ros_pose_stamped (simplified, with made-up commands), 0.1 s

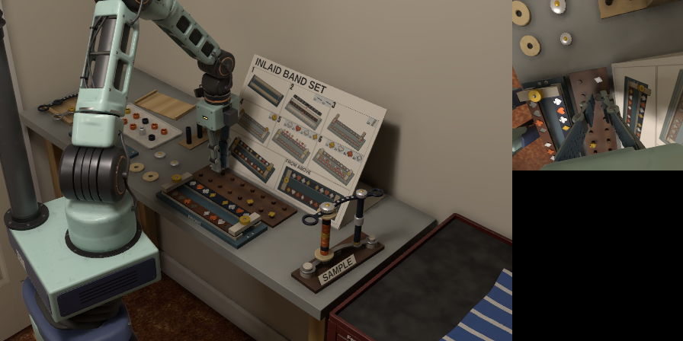R 441 247 50, 0 0 -100, 95 32 0, 16. Base. Camera -340 -1125 1093, 45 69 -56, 84 -54 0
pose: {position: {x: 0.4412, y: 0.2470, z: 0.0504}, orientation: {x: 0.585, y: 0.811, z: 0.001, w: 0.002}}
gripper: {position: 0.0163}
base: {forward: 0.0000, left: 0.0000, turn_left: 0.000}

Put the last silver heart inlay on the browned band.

pose: {position: {x: 0.4102, y: 0.2361, z: 0.0614}, orientation: {x: 0.595, y: 0.804, z: 0.001, w: 0.002}}
gripper: {position: 0.0130}
base: {forward: 0.0000, left: 0.0001, turn_left: 0.000}
